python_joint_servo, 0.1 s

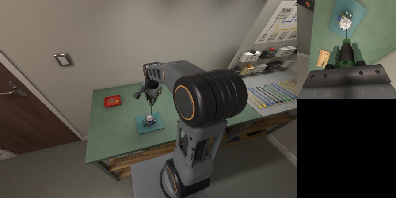R joints -2 7 112 0 61 -126, 444 13 236, -1 0 -100, 78 62 -1, 31. Torso joints 567. Base. Head -15 47. Camera 17 146 714, 66 -18 -73, -26 -97 0
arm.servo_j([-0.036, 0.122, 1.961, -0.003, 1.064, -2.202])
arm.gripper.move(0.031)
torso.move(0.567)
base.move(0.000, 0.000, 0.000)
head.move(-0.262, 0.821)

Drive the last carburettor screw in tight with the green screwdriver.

arm.servo_j([-0.034, 0.118, 1.964, -0.005, 1.064, -2.705])
arm.gripper.move(0.024)
